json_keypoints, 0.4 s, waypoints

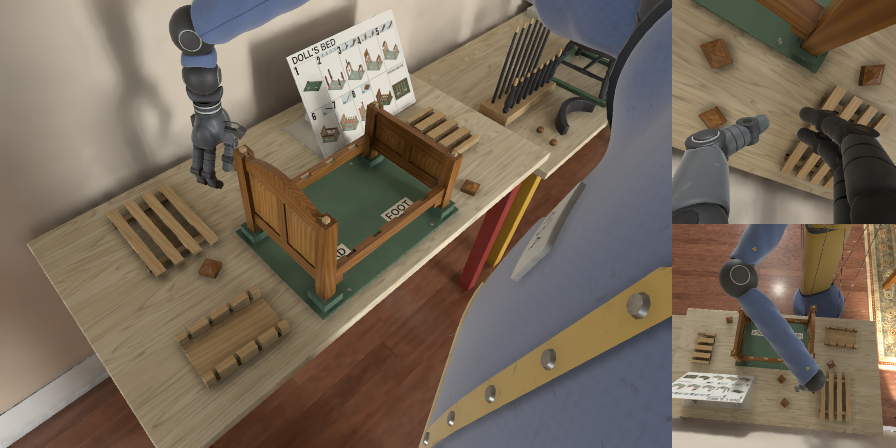R 803 -480 887, 0 5 -100, -4 100 5, 38, tips 0 -31 176, 15 29 178, -15 29 178. Base. Camera 206 165 1694, 26 -59 -77, -91 -42 2
{"arm": {"points": [802.9, -486.1, 1006.7, 803.7, -508.5, 885.3, 801.6, -450.8, 888.4], "thumb": [0.0, -30.9, 176.5], "index": [15.2, 29.3, 178.1], "middle": [-15.2, 29.5, 177.7]}, "base": [0.0, 0.0, 0.000]}

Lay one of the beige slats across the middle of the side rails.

{"arm": {"points": [873.2, -413.0, 958.9, 866.1, -434.4, 837.5, 885.2, -380.0, 840.5], "thumb": [0.0, -31.0, 176.5], "index": [15.2, 29.5, 177.9], "middle": [-15.2, 30.0, 177.6]}}
